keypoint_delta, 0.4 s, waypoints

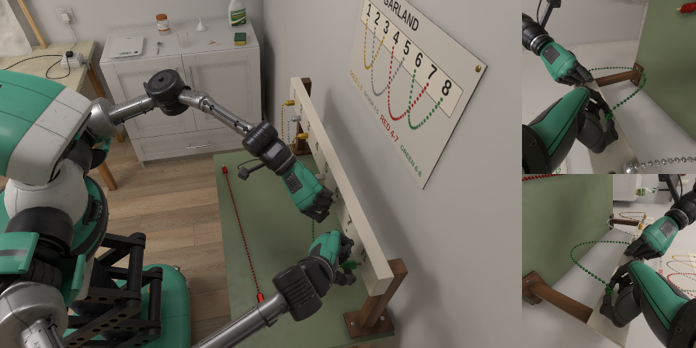R 166 623 321, 78 61 8, -19 12 97, 4, tips 19 33 107, 18 59 108, 6 45 63, -11 44 55, -22 42 51. L 141 623 476, 77 62 17, -13 -12 98, 4, tips 18 -33 106, 19 -59 108, 6 -45 62, -10 -43 56, -22 -42 51. Base. Camera 869, -2 73 68, 100 2 0

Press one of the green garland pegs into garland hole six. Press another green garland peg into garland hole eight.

R508500501499501503501500494t501519489i504483490m500500500r500500500l501500500 L508501502500501495499500504t501483490i503517489m500500500r500500500l500500500 B500500500
